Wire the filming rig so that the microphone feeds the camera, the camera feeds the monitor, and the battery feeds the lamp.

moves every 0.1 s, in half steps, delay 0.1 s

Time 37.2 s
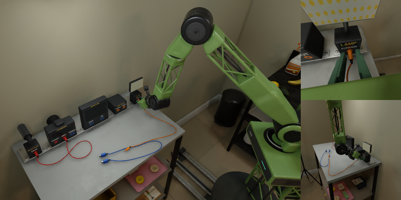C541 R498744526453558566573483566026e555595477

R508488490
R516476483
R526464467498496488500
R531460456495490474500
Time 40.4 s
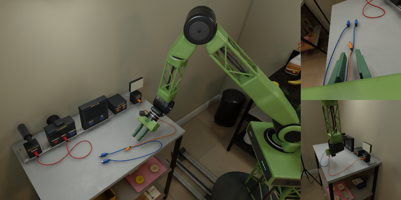C541 R495743442441558444431500573026e556592472

hold
hold
R494502493
R488504487
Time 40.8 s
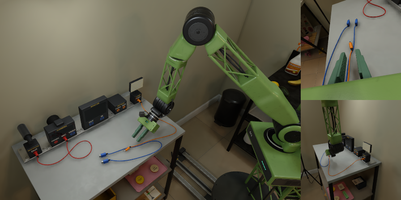C541 R495743442441558444431500573026e556593472

R477506471500496500500
R467508459500494500500
R460512449502494501500
R457514446502494501500
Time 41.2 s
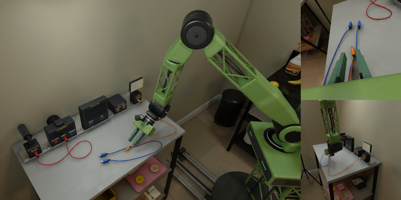C541 R489745435443559442429501571026e553595468

R462518455500496500500
R469522464
R475526477
R482528486
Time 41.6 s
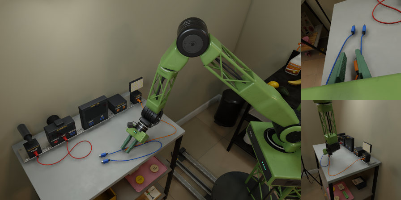C541 R481749426444559441427500569026e548600460

R493520506
R508506523
R521500534
R524500531
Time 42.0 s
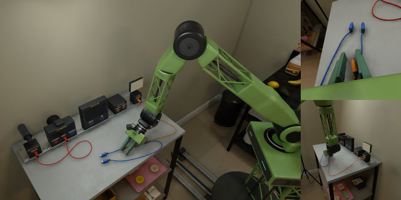C541 R481752428444559441427500569026e546603460

R523502524
R517504518
R508504507
R505504504500500500474
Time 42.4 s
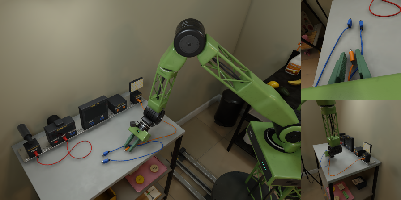C541 R485752432444558441427500569027e547603465

hold
hold
hold
hold
